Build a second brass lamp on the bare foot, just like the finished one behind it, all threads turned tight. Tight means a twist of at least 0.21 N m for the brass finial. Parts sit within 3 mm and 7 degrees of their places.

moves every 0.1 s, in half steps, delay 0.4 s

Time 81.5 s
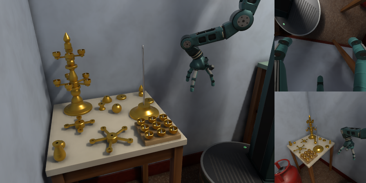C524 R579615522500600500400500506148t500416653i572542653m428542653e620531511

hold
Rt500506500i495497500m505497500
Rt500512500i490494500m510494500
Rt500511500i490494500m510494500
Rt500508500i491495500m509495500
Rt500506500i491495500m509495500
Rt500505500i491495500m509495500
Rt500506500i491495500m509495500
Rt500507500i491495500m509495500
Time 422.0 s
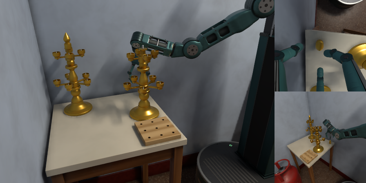C524 R500610531500600500486500401066t500444652i517510653m458524653e563561508

hold
Rt500503500i510506500m503499500
Rt500509500m507496500
Rt500512500m511494500
Rt500512500m511494500
Rt500512500m509495500
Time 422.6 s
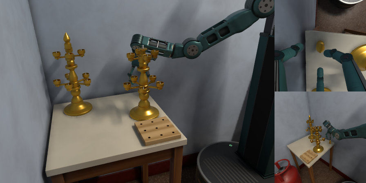C524 R500611531500600500486500401067t500444652i519511653m458524653e563562508

Rt500512500
Rt500501500i498499499m503498499
Rt500503499i494496498m508495498
Rt500504500i501500500m501500500
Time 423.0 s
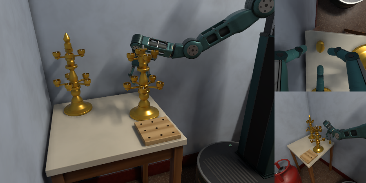C524 R500611531500600500486500401054t500459653i526515653m470517653e563562508

Rt500504499i498499499m502499499
Rt500500501i503502501m497502501
Rt500502501
hold
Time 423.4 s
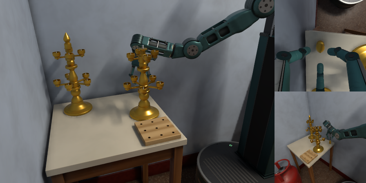C524 R500611531500600500486500401044t500465652i523513652m476514652e563562508

R500502500t500502500
R502518500
R502536500500502500500
R504552502
R502560502
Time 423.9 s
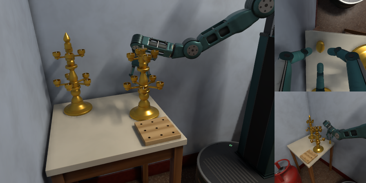C524 R500611531500600500486500401045t500469653i526515653m474515653e563562508

R502560500
R500554500
R500540500
R500526500
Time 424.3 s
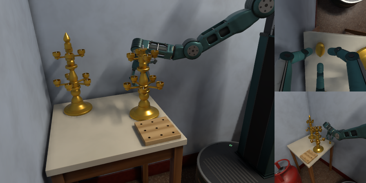C524 R501619531500600500485500401045t500469653i526515653m473515653e564563508

R500512500
hold
hold
hold
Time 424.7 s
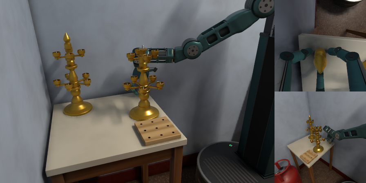C524 R501630531500600500485500401045t500469653i526515653m473515653e563562508

Rt500506500i495497500m505497500
Rt500512500i490494500m510494500
Rt500513500i489494500m511494500
Rt500505498i494497498m506497498
Rt500510494i486492492m514492492
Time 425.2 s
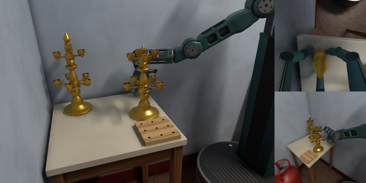C524 R501630531500600500485500401043t500471653i525515653m474515653e563562508

Rt500519489i476486484m525486484
Rt500522488i473484481m529484481
Rt500516492i479488487m521488487
Ri481489489m520488488
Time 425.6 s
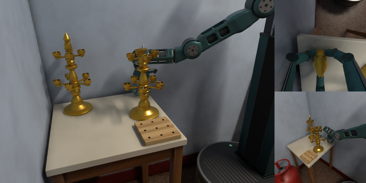C524 R501631531500600500485500401026t500479652i518510652m481511652e563562508

hold
hold
R498496500
R500490500e498488500
R500482500e498478500
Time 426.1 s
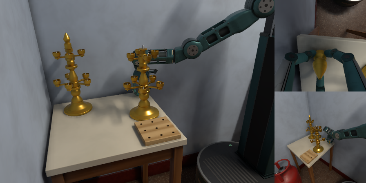C524 R501631531500600500485500401025t500479652i517510651m482511652e563562508

R500472500e498470500
R500462500e500464500
R500452500t500518490i478487486m523486485e500458500
R502446500t500521489i475485484m526484483e502456500
R502440500t500523487i473484481m528483480e502456500
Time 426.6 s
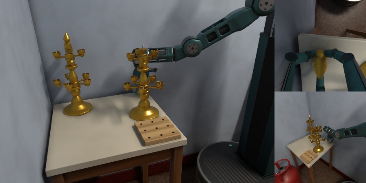C524 R501627531500600500485500401025t500479652i517510651m482511652e563558508

R500444500i473484481m528483480e500454500
R500452500i473484481m528483480e498454500
R500456500m528483481e500456500
R500454500e500456500
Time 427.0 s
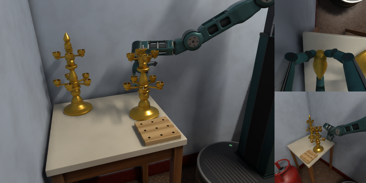C524 R501616532500600500485500401024t500480651i517510651m482510652e563549508

R502456500e500454500
R502452498e500454500
R500452498e500452500
R500454500e498452500
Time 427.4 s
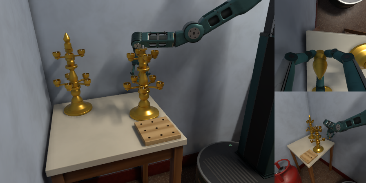C524 R501605532500600500485500401024t500480651i517510651m482510652e563540508

R500454500i473483482m528483481e498452500
R500454500i473483482m528483481e498452500
R500452500i473483482m528483481e498452500
R500450500i473483482m527482481e500454500
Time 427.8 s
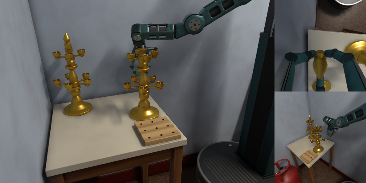C524 R501597531500600500485500401024t500480651i517510651m482510652e563530508

R500450500i473483482m527482481e500454500
R502454500i473483482m527482481e500454500
R502454500i473483482m527482481e498452500
R500452500i474483482m527482481e500452500
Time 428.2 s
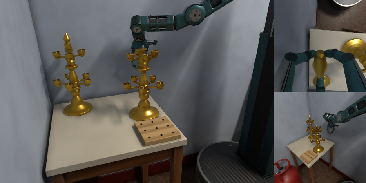C524 R501586531500600500485500401024t500480651i517510651m482510652e563520508

R500452500i474483481m527482480e498452500
R500452500i474483481m527482480e498452500
R500454500i474483482m527482481e498452500
R500458500i474483482m527482481e498452500
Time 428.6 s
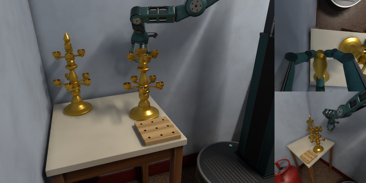C524 R501577531500600500485500401024t500480651i517510651m482510652e563511508

R500466500i474483482m527482481e496450500
R500474500i474483482m527482481e498462500
R500484500i474483482m527482481e498480500
Ri474483482m527482481
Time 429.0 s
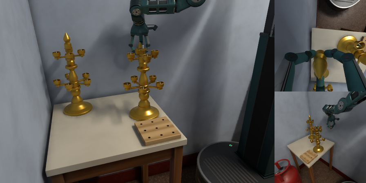C524 R501568532500600500485500401024t500480651i517510651m482510651e563501508

Ri474483482m527482481
Ri474483482m527482481
Ri474483482m527482481
Ri474483482m527482481
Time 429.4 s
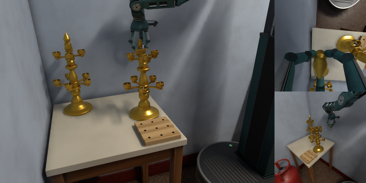C524 R501565532500600500485500401024t500480651i517510651m482510651e563496508

R498492492i474482482m527482481
R495482474500496500500i474482482m527482481
R489468448500492500500i474482482m527482481
R486452418500486500500i474482482m527481481
R482438396500482502500i474482482m527481481
R484434388500480502500i474482482m527481481
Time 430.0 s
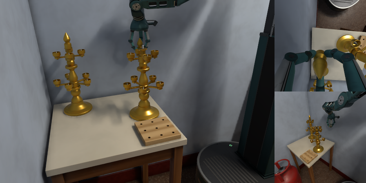C524 R500563530500600500486500401024t500480651i517510651m482510651e563496507

R490434386500476500500i474482482m527481481
R496436384498472500500i474482482m527481481
R502446386498472502500i474482482m527481481
R510464392498472502500i474482482m527481481
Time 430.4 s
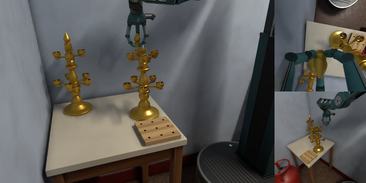C524 R497552510499600500498500400024t500480651i517510651m482510651e563496496

R516482408500476500500i474482482m527481481
R515496432500482500500i474482482m527481481
R513504458500488500500i474482482m527481481
Ri474482482m527481481
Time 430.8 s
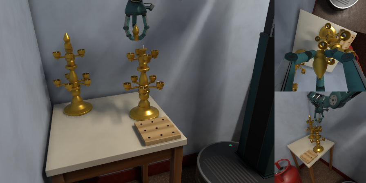C524 R497541484498600499520500402024t500480651i517510651m482510651e564495484

R502502498498498500500i474482482m527481481
Ri474482482m526481481
Ri474482482m526481481
R506500502i474482482m526481481
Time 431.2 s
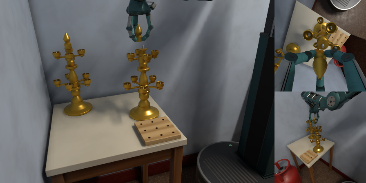C524 R499542476498600500527500404024t500480651i517510651m482510651e567497479

R520506506500500498500i474482482m526481481
R526514511i475482481m526481480
R520518508502502498500i475481481m526481480
R508518504i475481482m526481481
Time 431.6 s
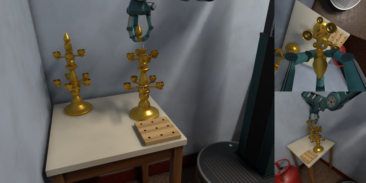C524 R500542477498600499527499404024t500480651i517510651m482510651e567498480

R502518500i475481482m526481481
R500514500i475481482m526480481
Ri475481482m526480481
Ri475481482m526480481
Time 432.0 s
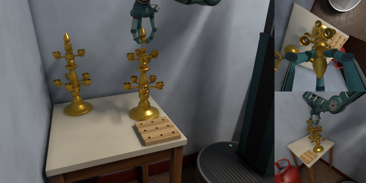C524 R504546478499600500526500404024t500480651i517510651m482510651e570502481

R500498500i475481482m526480481
Ri475481482m526480481
Ri475481482m526480481
R500500500i475481482m526480481
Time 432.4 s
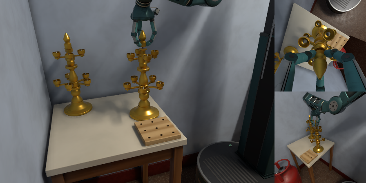C524 R503547478499600500526500404024t500480651i517510651m482510651e570502481

R500506500i475481482m526480481
R500508500i475481482m526480481
Ri475481482m526480481
Ri475481482m526480481
Ri475481482m526480481
Ri475481482m526480481
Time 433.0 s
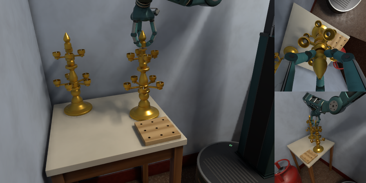C524 R503548478499600500526500404024t500480651i517510651m482510651e570502481

Ri475481482m526480481
Rt500521489i477482483m525481482
R500500502500514500500t500519491i480483486m521482485
R500500502500530500500t500517492i482484488m519483487
R502502502500540498500t500516493i483485489m518484488
R500502502500542498500t500515493i484486490m517485489
R500502502500530498500t500514493i485486490m516485489
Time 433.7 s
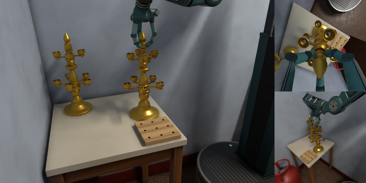C524 R503549478499600500520500402024t500480651i517510651m482510651e570501481

R502502502500514500500i486486491m515485490
Rt500514494i486487491m515485490
Ri486487491m515486490
Rt500512495i488489493m513489492
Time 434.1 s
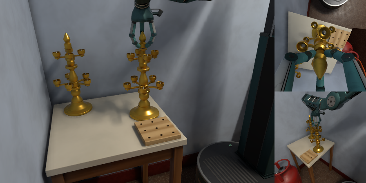C524 R503549478500600500497500400025t500479651i517510651m482511651e566495480

R500502502500496498500t500505498i495495497m506495497
R500502502500492498500t500499500i501500500m500500501
R500500500500474500500t500499500m499500500
R502500500500452500500t500498500i501501500m499501500
R502500500500426500500t500498500i501501500m498501500
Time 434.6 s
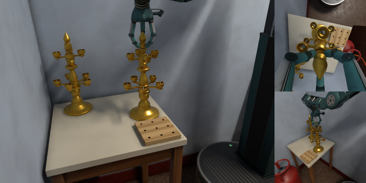C524 R503549478500600500496500400026t500479652i518510651m481511652e566495480

R500500500500406500500t500497500i502501500m497502500
R500500500500394500500m498501500
R500500502500392500500
R500500502500392502500t500499500i502501500
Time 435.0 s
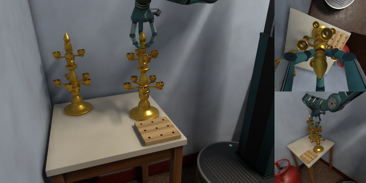C524 R503549478500600500527500404031t500477652i520512652m479512652e570502481

R500500502498392502500t500499500i502501500m499501500
R500500502500412500500t500498500
R500500502500438500500i501501500
R500500500500466500500
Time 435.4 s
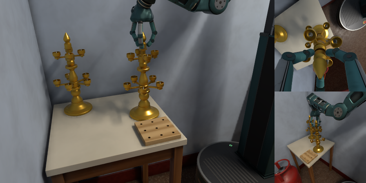C524 R503549478500600500586500449035t500474652i522513652m477513652e579512486

hold
hold
R502500500
hold
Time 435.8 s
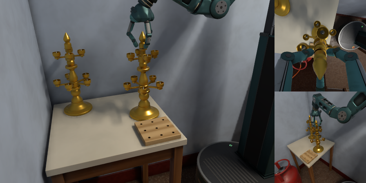C524 R503548478500600500600500495038t500472652i523514652m476514652e581515490

Rt500503500i497498500m503498500
R500500500500504500500t500509500i492496500m508495500
R500500500500516500500t500511500i491495500m510494500
R500500500500536500500t500503500i499499500m501499500
R500502500500560500500t500503498i495497497m507496496
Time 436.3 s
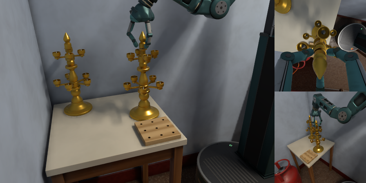C524 R503548478500600500600500495035t500474652i522513652m478513652e581515490

R500504500500584500500t500508495i489494493m513492492
R500502500500600498500
R500502500500608498500t500509496
R500500500502610500500t500510495i489493494m514492492
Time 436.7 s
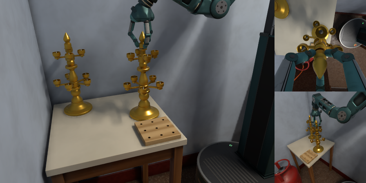C524 R503548478500600500596500472028t500478653i518511652m481511653e580514488

R500500500502610500500t500512495i487492493m516491491
R500500502500598500500t500512494i486492492
R500500502500576500500m516490491
R500500502500548500500t500511495i488493493m515491492
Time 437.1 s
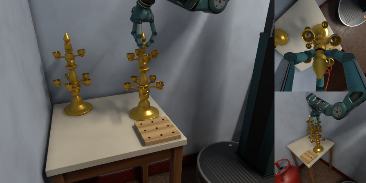C524 R503549478500600500543500410025t500478651i517510651m482511652e574506482

R502500502500522500500i487492493
Ri488493494
Ri487492493m515490491
Rt500512495i486492493m516490491
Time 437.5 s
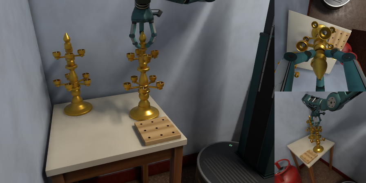C524 R503549478500600500497500400025t500479651i517510651m482511651e566496480

Rt500507497i491495496m510494495
R500498502500494500500t500501500i499499500m502499500
R500498502500484500500t500499500i501500500m499500500
R500498502500464500500t500499500i501501500m499501500
R500498502500438500500t500498499i501501499m499501499
R502500500500414500500t500498500
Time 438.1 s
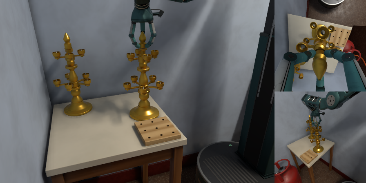C524 R503549478500600500496500400026t500478651i517510651m481511652e566496480

R502500500500398500500t500499500i500500499m499501500
R500500500500392500500
R500500500500392500500i501501500
R500500502500392500500t500499500i502501501m498501500
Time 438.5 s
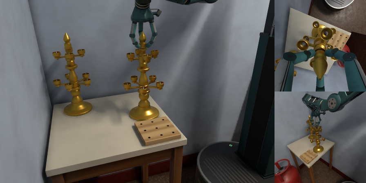C524 R503549478500600500536500407031t500476651i520512651m479512651e571503481

R500500502500400500500i502501501
R500500502498424502500t500498501i502501501
R500500500498452502500i502501501m499501501
R500500500500478500500t500498501i502501501
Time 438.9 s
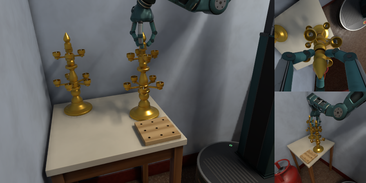C524 R504549478501600500591500458033t500475651i521512651m478513652e579513486

hold
hold
hold
hold
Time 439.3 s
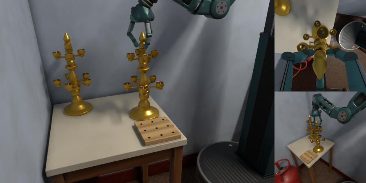C524 R503549478500600500600500495037t500473652i523513652m477514652e581515490

R500500500500504500500t500501500i499499500m502499500
R500500500500510500500t500507500i494497500m507496500
R500500500500528500500t500512500i490494500m511494500
R500500500500552500500t500502499i498499499m502499499
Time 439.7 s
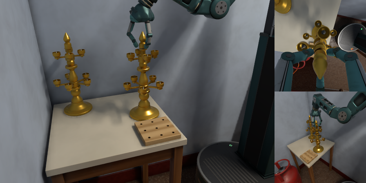C524 R503549478500600500600500495038t500473652i523513652m476514653e581515490

R500502500500578500500t500504497i495497496m507496495
R500502500500598500500t500508495i489494493m513492492
R500500502500606500500t500509496
R500500502500610500500t500509496i489494495
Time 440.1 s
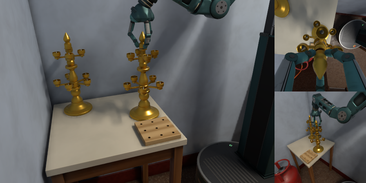C524 R503548478500600500597500476028t500478653i519511653m480511654e580514488

R500500500500610500500t500510496i487493494m514492493
R500500502502604498500t500512495i486491493m516491492
R500500502502582498500i485491492m516490491
R500500502500556500500t500510496i488493494m514492493
